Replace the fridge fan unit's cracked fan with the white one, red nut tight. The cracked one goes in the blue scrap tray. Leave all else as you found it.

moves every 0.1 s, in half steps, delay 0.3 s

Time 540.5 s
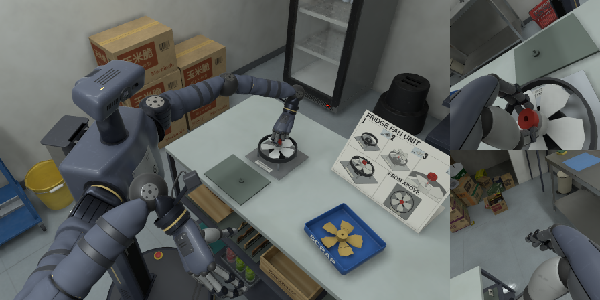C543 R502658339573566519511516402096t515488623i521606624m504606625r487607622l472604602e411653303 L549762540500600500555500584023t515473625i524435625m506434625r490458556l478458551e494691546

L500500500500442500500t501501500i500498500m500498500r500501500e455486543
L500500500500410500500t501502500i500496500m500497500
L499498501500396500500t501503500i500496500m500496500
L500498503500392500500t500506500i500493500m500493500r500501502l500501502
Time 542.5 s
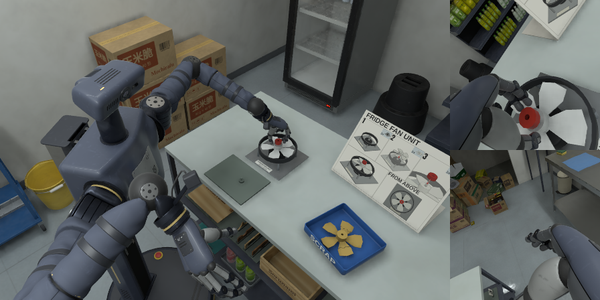C543 R502658339573566519511516402096t515488623i521606624m504606625r487607622l472604602e411653303 L549762540500600500407500464040t515481625i524426625m506426625r490460566l479461560e460685568

L499502501500390503500
L500502500501392501500e586506446
L499502499501392501500
L499498499500392503500
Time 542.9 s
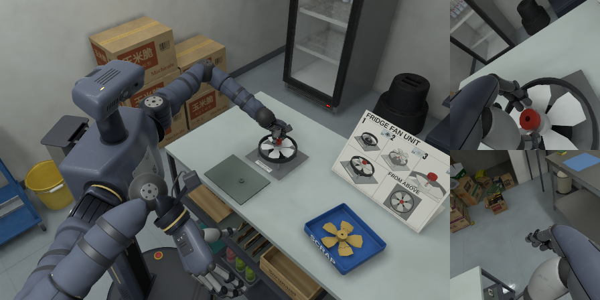C543 R502658339573566519511516402096t515488623i521606624m504606625r487607622l472604602e411653303 L549762540501600499459500409040t515481625i524426625m506426625r490460566l479461560e476686561

L497500497500416503500
L500502497500458503500
L500500500
hold
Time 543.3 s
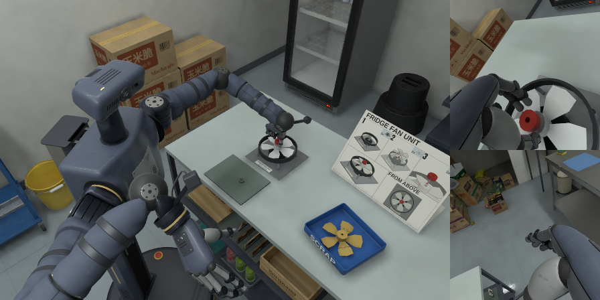C543 R502658339573566519511516402096t515488623i521606624m504606625r487607622l472604602e411653303 L549762540501600501531500405040t515481625i524426625m506426625r490460566l479461560e490688550

hold
hold
Lt500495500i500505500m500504500
L503500500m500505500
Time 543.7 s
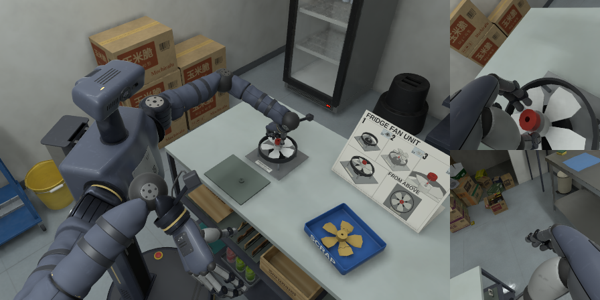C543 R502658339573566519511516402096t515488623i521606624m504606625r487607622l472604602e411653303 L549762540500600501536500407040t515481625i524426625m506426625r490460566l479461560e491688549

L503500500497502500500t500495500i500506500m500505500e500492500
L500500500497506500500t500495500i500506500m500505500
L500500500500508500500t500496500i500506500m500505500
L500500500500512500500t499500500i500506500m500505500
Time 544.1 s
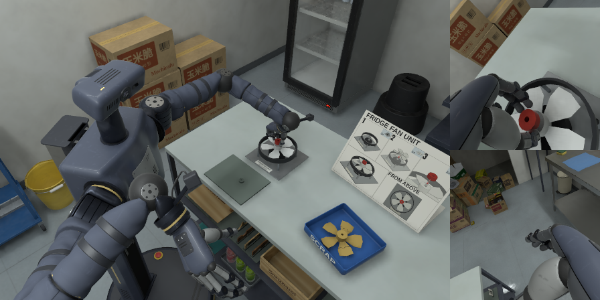C543 R502658339573566519511516402096t515488623i521606624m504606625r487607622l472604602e411653303 L550762540500600500535500406031t515476625i524431626m506430625r490460566l479461560e491688549

L500500500500522500500i499501500m500505500
L500500500500536500500t500494499i499503499m500502499r500500499
L500500500500564500500t500487497i499505498m500503498r500500497l500500498
L500500500500588500500t500484496i499506498m500504498l501500497
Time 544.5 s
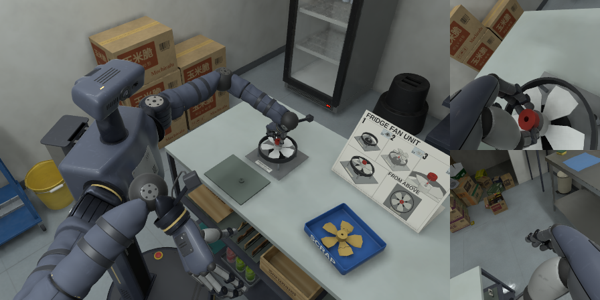C543 R502658339573566519511516402096t515488623i521606624m504606625r487607622l472604602e411653303 L550762540500600500525500403026t516476625i524435626m506435626r490460566l479461560e490687551

L499500501501600499500t500488497i499505499m500503499r500500497
L499498501499602499500t500488497m500504498r500500497l501499497
L500500503499602499500t500486497i499506499m500505498r500500497
L500500503500602500500t500485496i499508497m500506497r500500497l500500498
